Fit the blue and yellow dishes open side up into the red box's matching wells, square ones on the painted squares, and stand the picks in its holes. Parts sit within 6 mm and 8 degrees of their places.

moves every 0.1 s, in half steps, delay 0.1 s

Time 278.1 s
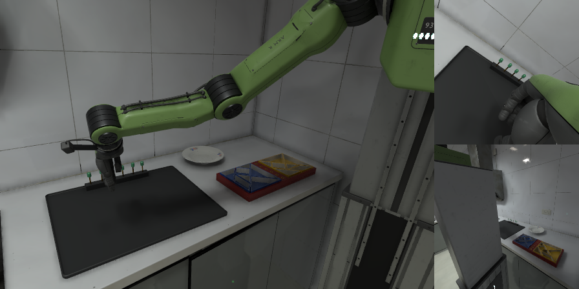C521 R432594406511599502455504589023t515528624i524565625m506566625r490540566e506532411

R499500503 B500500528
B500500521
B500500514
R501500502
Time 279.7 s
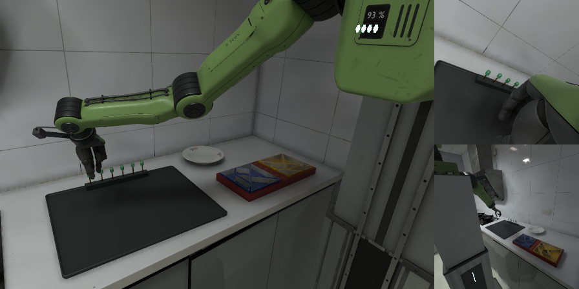C521 R414595431511599499485503599023t515528624i524565625m506566625r490540566e486532413

R503498501 B545497444
B536498457
B526499470
R504498498 B515499483
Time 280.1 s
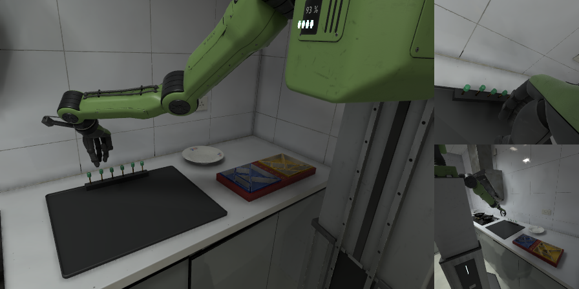C521 R411595450510599496503503600023t515528624i524565625m506566625r490540566e478532420

R503498496500498500500
hold
hold
hold
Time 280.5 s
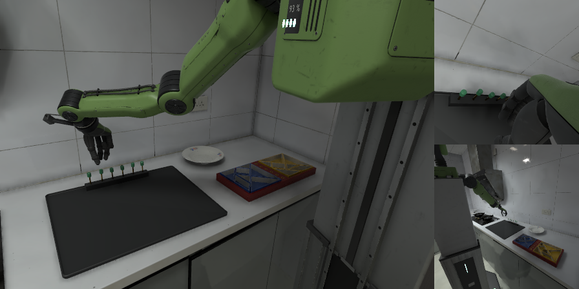C521 R410595452510599496504503600023t515528624i524565625m506566625r490540566e478532420

R497500499
hold
hold
hold
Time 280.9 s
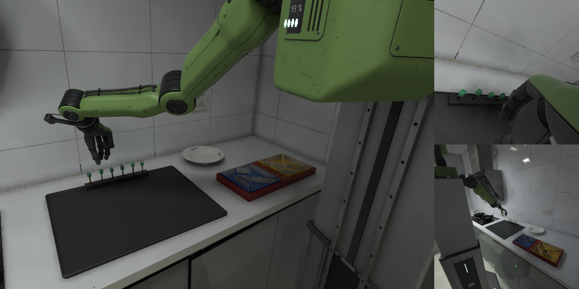C521 R410595452510599496504503600023t515528624i524565625m506566625r490540566e478532421

R494484505 B500500500
R485470514501498502500
R475454522503496501500
R471444526503496501500
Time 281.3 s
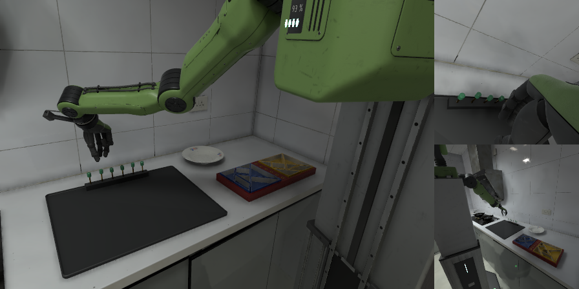C521 R409591453510599497504503600023t515528624i524565625m506566625r490540566e477530421

R466428531501494502500
R463418537502492504500
R457406539503490505500
R454400541501490506500
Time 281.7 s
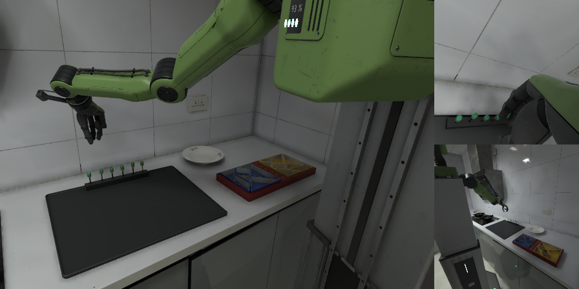C521 R402578459509600498499502600023t515528624i524565625m506566625r490540566e472524424

R456406538502490508500
R464416531500492509500
R474434524502494508500
R480450519502496508500
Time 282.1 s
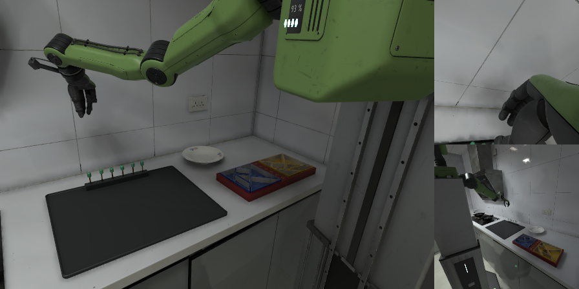C521 R392556468503600499492501600023t515528624i524565625m506566625r490540566e466512427

R489472510
hold
R500500500
hold
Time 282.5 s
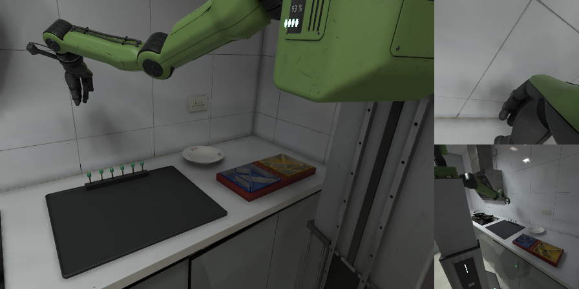C521 R390551470500600500491500600023t515528624i524565625m506566625r490540566e465511428

hold
R500504500
R500514500e500514500
R501526497e500526500
R501534497e500536500
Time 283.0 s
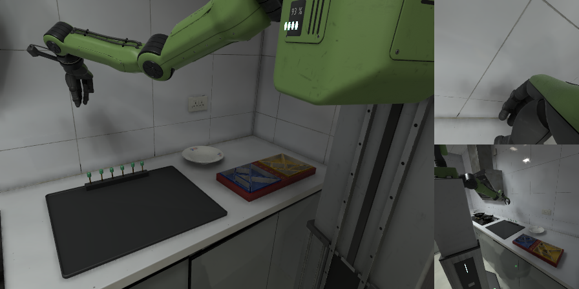C521 R390554470500600500491500600023t515528624i524565625m506566625r490540566e465513428

R499540498e500540500
R500550500e499546498
R500552500e499546498
R500548500e500544500
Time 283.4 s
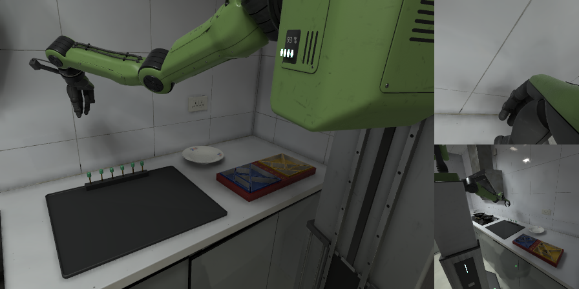C521 R390564470500600500491500600023t515528624i524565625m506566625r490540566e465522428

R500542500e500542500
R500540500e500542500
R500542500e500542500
R499540498e500542500
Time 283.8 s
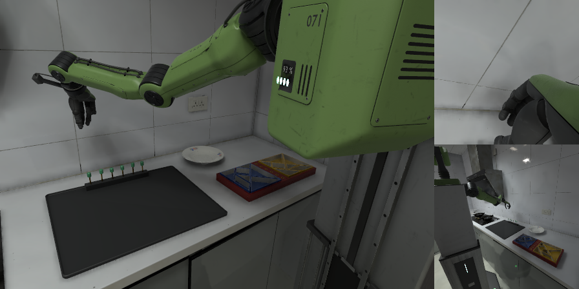C521 R390573470500600500491500600023t515528624i524565625m506566625r490540566e465531428

R499542498e500542500
R499540498e500542500
R500542500e500542500
R500540500e500542500
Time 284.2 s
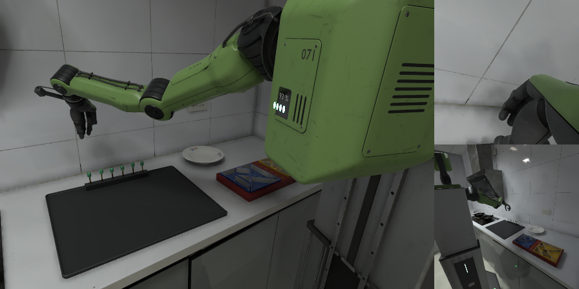C521 R390582470500600500491500600023t515528624i524565625m506566625r490540566e465540428

R500542500e500542500
R500540500e500542500
R500542500e500542500
R500542500e500542500
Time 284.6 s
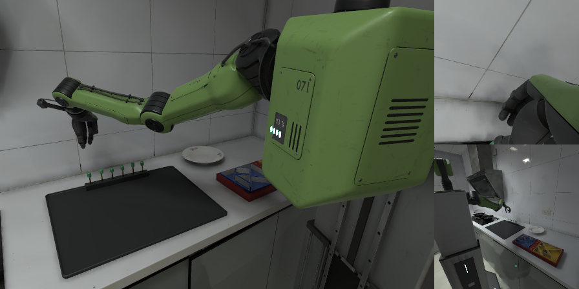C521 R390590470500600500491500600023t515528624i524565625m506566625r490540566e465547428

R500542500e500542500
R499542498e500544500
R499544498e500546500
R499546498e500546500
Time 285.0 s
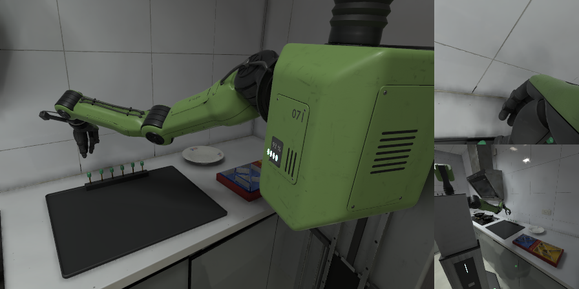C521 R390599470500600500491500600023t515528624i524565625m506566625r490540566e465556428

R500544500e500544500
R500540500e500542500
R500532500e499540503
R500524500e499532503
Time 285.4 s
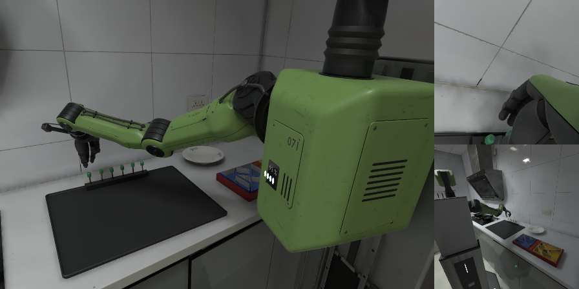C521 R390609470500600500491500600023t515528624i524565625m506566625r490540566e465567428

R502514499e500518500
hold
hold
hold
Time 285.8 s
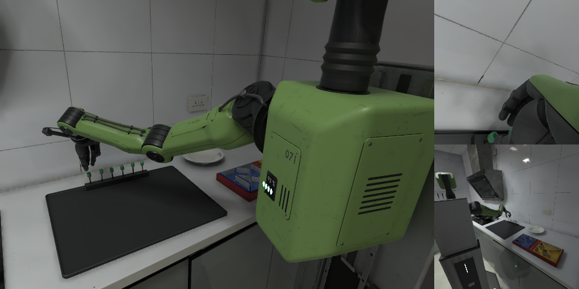C521 R390610470500600500491500600023t515528624i524565625m506566625r490540566e465570428

hold
R499514498
R499528498500498500500
R499536498
R500536500500498500500
